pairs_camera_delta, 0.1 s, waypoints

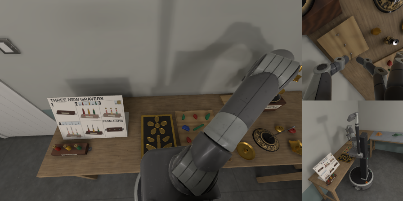R 626 -24 879, -5 64 77, -50 65 -57, 20, tips 0 -23 176, 30 123 159, 0 21 178, -30 125 157. Base. Head -6 54. Camera 834, 0 -58 -81

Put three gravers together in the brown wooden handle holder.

position x=+57 y=-1 z=+23 rotation rx=+0.5 ry=+0.5 rz=-0.3 grip=+1 thumb thumb_x=+0 thumb_y=+0 thumb_z=+0 index index_x=+0 index_y=+2 index_z=-2 middle middle_x=+0 middle_y=+1 middle_z=+0 ring ring_x=+0 ring_y=+0 ring_z=+0 | base forward=+0 left=+0 turn_left=+0.0 | head pan=-0.8 tilt=-1.0
